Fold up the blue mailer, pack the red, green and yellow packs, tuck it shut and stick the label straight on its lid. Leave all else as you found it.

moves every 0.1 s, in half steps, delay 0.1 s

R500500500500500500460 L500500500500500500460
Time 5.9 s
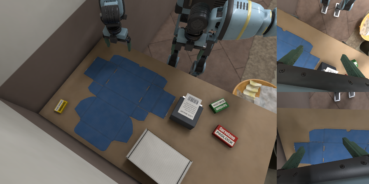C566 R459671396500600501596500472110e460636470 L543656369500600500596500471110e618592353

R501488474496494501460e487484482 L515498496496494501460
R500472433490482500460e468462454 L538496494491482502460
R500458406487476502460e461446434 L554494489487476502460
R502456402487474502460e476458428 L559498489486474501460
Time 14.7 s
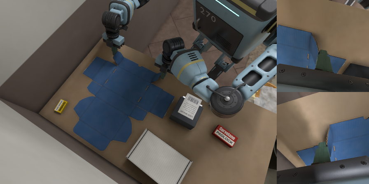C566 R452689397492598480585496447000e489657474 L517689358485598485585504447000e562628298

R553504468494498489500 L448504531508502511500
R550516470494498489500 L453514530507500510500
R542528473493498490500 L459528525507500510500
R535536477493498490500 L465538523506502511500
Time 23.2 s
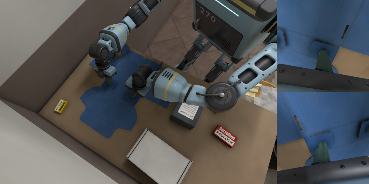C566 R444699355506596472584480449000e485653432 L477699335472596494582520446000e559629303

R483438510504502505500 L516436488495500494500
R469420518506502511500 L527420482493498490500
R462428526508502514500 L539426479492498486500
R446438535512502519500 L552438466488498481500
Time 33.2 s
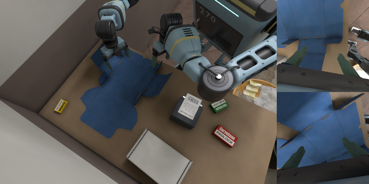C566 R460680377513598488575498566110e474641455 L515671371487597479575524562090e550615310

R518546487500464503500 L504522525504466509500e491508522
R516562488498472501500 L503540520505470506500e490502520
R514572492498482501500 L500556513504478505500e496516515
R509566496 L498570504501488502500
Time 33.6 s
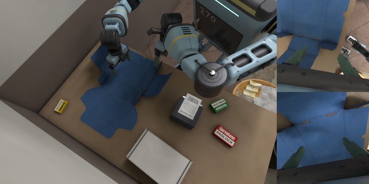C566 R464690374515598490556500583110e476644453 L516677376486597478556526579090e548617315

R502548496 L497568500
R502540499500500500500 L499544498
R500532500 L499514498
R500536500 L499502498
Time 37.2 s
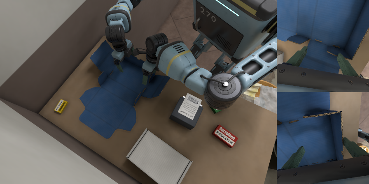C566 R471688380516599494554497584110e476644458 L500680353487597480551524582087e554615303

R494562492
R493544490
R494536492
R496536495 L505524504
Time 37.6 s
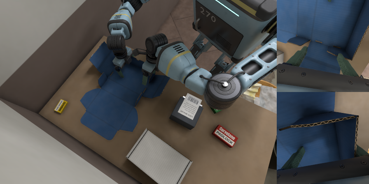C566 R469699378516598493554497584110e478648456 L500680352486597480551524582087e554616303

R497534500 L502506499
L493490488499502498500
L471492457499502498497
L449498425502502499500
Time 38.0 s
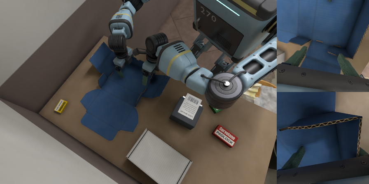C566 R469700378513599490554502584109e479649458 L499678351487597479552524582090e555615303

L443508410
L445512416502502499500
L457534435502502499500
L472556459502502499500
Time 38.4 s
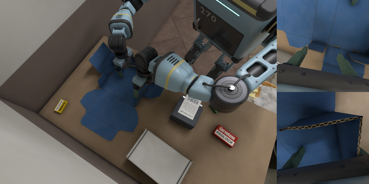C566 R469700378513599490554502584109e479649458 L488680333488597481553523582086e557614299

L482572476
L489570486
L494548492
L495518496
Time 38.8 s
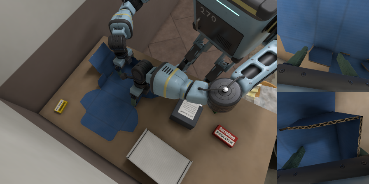C566 R469700378513599490554502584109e479649458 L486694329488598481553522582086e557621301

hold
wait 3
L496504498
L495506496
hold
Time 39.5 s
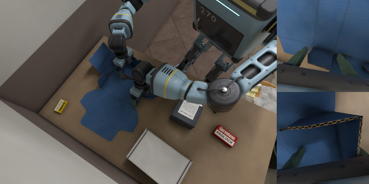C566 R469700378513599490554502584109e479649458 L485694329488597481553523582086e557622302

hold
L496504498
hold
L500504500500498500500
L511504504500492500500
L519502508500490500500
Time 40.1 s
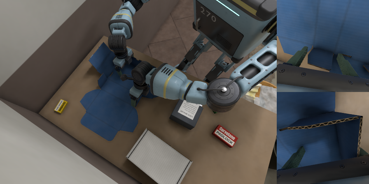C566 R469700378513599490554502584109e479649458 L485695329488597481553523582086e557622302

L515496514
L511488522503498498500
L514480532506500495500
L517478540511502492500
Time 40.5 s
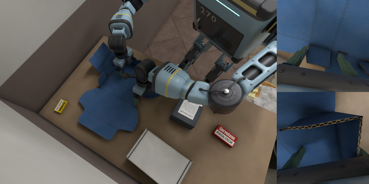C566 R469700378513599490554502584109e479649458 L489692331488597480548523584087e558621300

L521476544517502490500
L521478549522500489500
L524482549522500486500
L521488542519500488500
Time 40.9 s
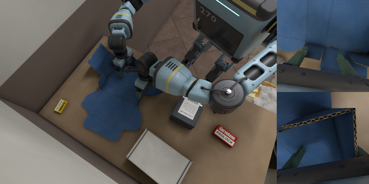C566 R469700378513599490554502584109e479649457 L493687339493599489550512586086e558620300

L519498543514500492500
L520508540508500494500
L519516543
L519524538
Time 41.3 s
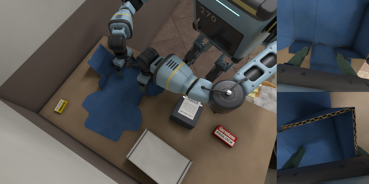C566 R469700378513599490554502584110e479649458 L498684347499600499550501587083e558621300

L513526528
hold
hold
hold
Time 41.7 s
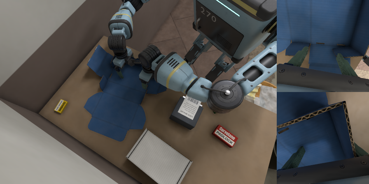C566 R469700378513599490554502584109e479649458 L500685351500600500550500587083e558622301

L502502513
L502484513
L500472510
L494464499e496472495
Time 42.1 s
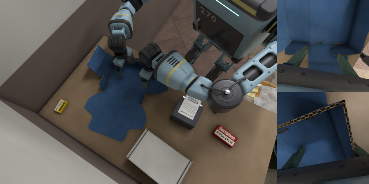C566 R469700378513599490554502584110e479649458 L501683353501600500551499586086e557621301

L495462494
L494466492498498501500
L488476474491492504500
L480490453482484509500
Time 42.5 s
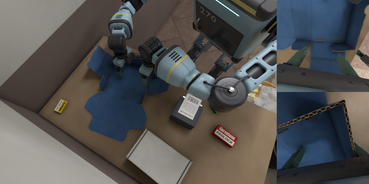C566 R469700378513599490554502584110e479649457 L500675352499600499549502587086e557616300

L475502439476480511500
L475508439476480511500
L483506460485488506500
L492504486495496504500
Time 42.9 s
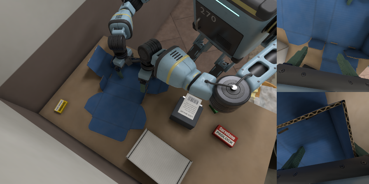C566 R469700378513599490554502584110e479649457 L496675340493598482536520591086e557612299

hold
hold
L490534480499498498500
L484566462
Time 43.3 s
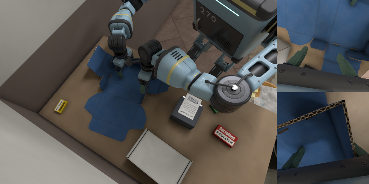C566 R469700378513599490554502584110e479649457 L495675339492598481536521591086e557612299

L486578461497498500500
L487568470
L492562483
L497552492
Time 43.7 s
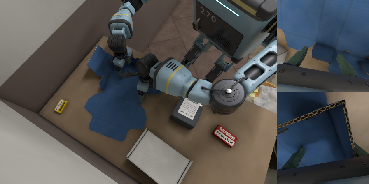C566 R469700378513599490554502584110e479649457 L493690332493597479534522591086e558619299

L498530497
L497512500
hold
hold
L500502510
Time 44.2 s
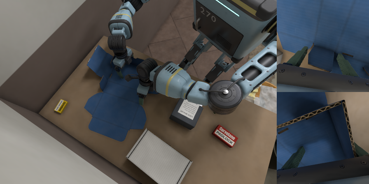C566 R469700378513599490554502584110e479649457 L493695332492597479534522591086e558622300

L503498520
L504492522
L504486522
L507480530506502498500
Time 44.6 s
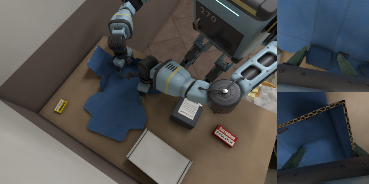C566 R469700378513599490554502584110e479649457 L494694335492597478534523591087e558622301

L511476539510502497500
L515474546517500492500
L515478551521500492500
L516484555524502489500
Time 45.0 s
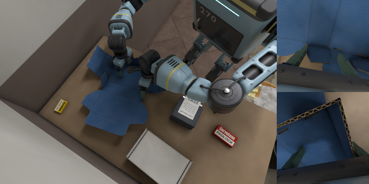C566 R469700378513599490554502584110e479649458 L496688340493598483534518592088e557620300

L519490558524502489500
L519502558521500492500
L519514556517500492500
L517528550
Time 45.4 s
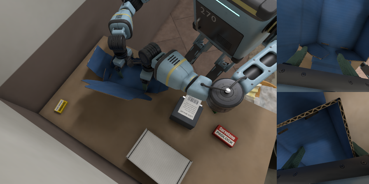C566 R469700378513599490554502584110e479649457 L499683351498600495535505594087e557620301

L514536542
L510536530
L510534527
hold
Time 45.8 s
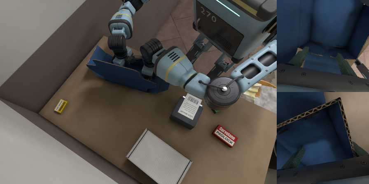C566 R469700378513599490554502584110e479649458 L501683356498600496535504594081e555621303

hold
hold
hold
hold
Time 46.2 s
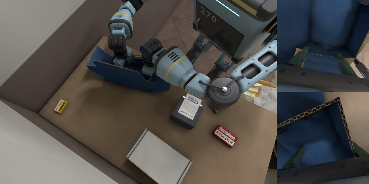C566 R469700378513599490553502584110e479649458 L501683357499600498535502593081e556621303

hold
L505536516504500499492
hold
hold
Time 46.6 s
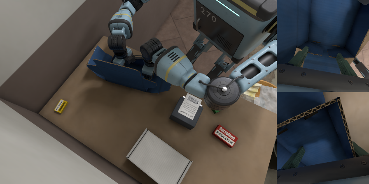C566 R469700378513599490553502584110e479649458 L502683357499600498536502593079e556621303

hold
hold
hold
R505522504
R504502505
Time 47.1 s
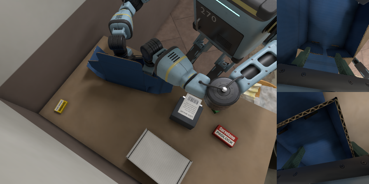C566 R469700378513599490554502584110e479649457 L502684358499600500536501593072e556622303

R503476508
R499442508e484470495
R488414507
R482402509
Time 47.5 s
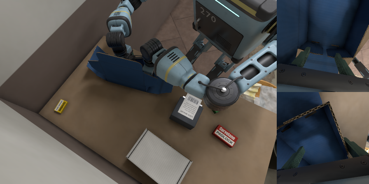C566 R469692379515599493554498584110e477647457 L502684358500600499536501593072e556622303

R483414508
R489448506
hold
R497502502
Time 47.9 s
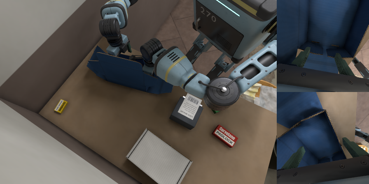C566 R466677380516599493554497584110e473639457 L502684358500600500536501593072e556621303

hold
R497504500
hold
R497506500
R496508501
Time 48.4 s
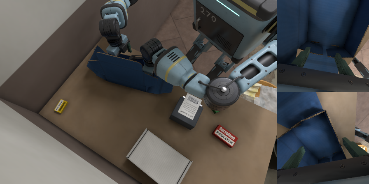C566 R466677380516599494554497584110e473639456 L502684358500600499536501593072e556621303

hold
hold
hold
R490488500499514506460
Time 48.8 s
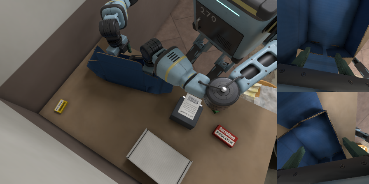C566 R466677380516599494554497584110e473640456 L502684358500600499536501593072e556621303

R481474502500528513460
R478466501501534514460
R476468501501534514460e488478504
R470472500500536513460e486468508
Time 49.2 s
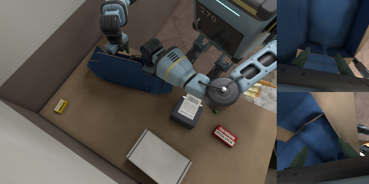C566 R463673380507599492567501574079e473638457 L502684358500600499536501593072e556621303

R464480505499536508470e490474507
R456486508498536504500
R452494509497536500500
R446498511496536498500
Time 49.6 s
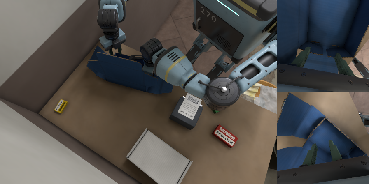C566 R456667381498600491585507553034e471633458 L502684358500600500536501593072e556621303

R441500511496536498500
R440502510495536496500
R440502510495536496500
R441502511495536496500
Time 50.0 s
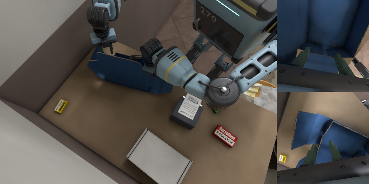C566 R444667383497599488596506528034e470632459 L502684358500600499536501593072e556621303

R441502511495536496500
R441502511495536496500
R440502510496536498500
R440502510496536498500
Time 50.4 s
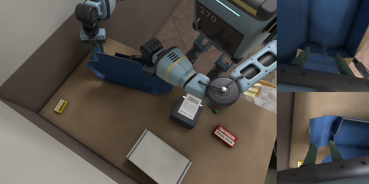C566 R432667385496599486600504501034e470631458 L502684358500600499536501593072e556621303

R441504511495536496500
R444518512496532495500
R448534511498526497500
R460556507497516500500
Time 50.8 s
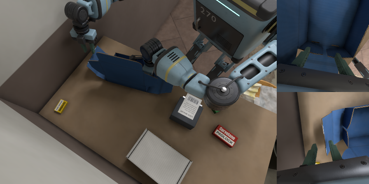C566 R420668388495599484597501475034e469630455 L502684358500600499536501593072e556621303

R479566506
R516546495498500494500
R548512484496498488500
R562494479494498485500
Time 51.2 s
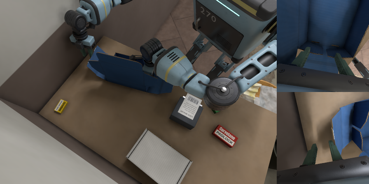C566 R417679388496598483595498468034e471634453 L502684358500600499536501593072e556621303

R566498478494498482500
R566500478495498476500e504510505
R572508476493496470500
R565508477489496468500
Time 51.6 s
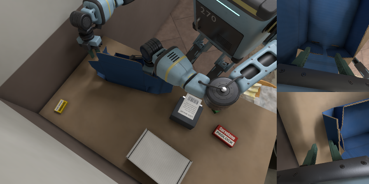C566 R431677383509597479594485469034e472636455 L502684358500600499536501593072e556621303

R560514480489496468500
R552520483491496472500
R544524485495498476500
R536530488496498485500
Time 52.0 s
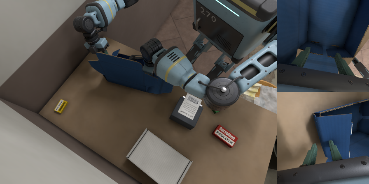C566 R444678379530591472589462473035e473640454 L502684358500600500536501593072e556622303

R527534492
R518536494496502511500
R508536497492504526500
R506542498489506533500
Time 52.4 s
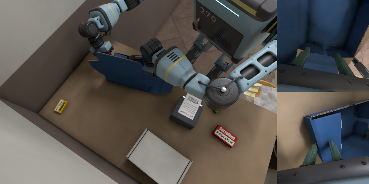C566 R449684377533589469588459474035e476644455 L502684358500600500536501593072e556622303

R504544499491508534500e527534547
R504544499491508534500
R503544498488506534500
R503544500488506534497
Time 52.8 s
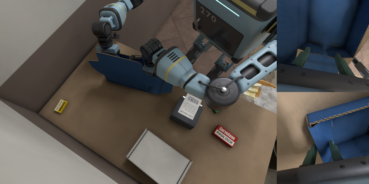C566 R449690377506592462594482471036e480650465 L502684358500600500536500593072e556622303

R503542500490506530500
R504530499493502518500
hold
hold
